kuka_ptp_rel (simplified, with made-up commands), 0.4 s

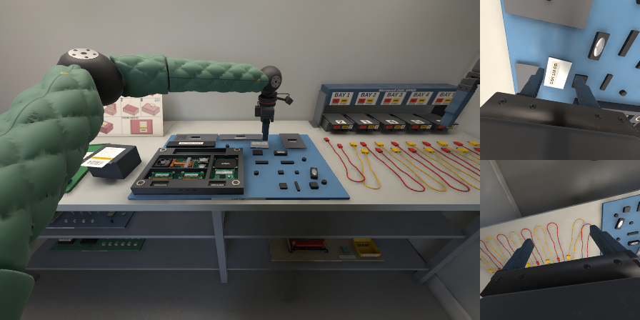R joints 6 110 16 119 -61 98 -147, 525 -512 1103, 0 0 -100, 0 100 0, 110. L joints 108 13 -104 80 -71 84 -29, 839 -106 921, -1 0 -100, -100 6 1, 60. Torso joints 478. Head 0 33. Camera 150 -6 1256, 83 0 -56, 0 -100 0

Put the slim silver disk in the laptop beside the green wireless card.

L: PTP_REL {A1 -0.88, A2 -0.13, A3 -0.26, A4 -0.09, A5 -0.56, A6 -0.76, A7 -0.38}
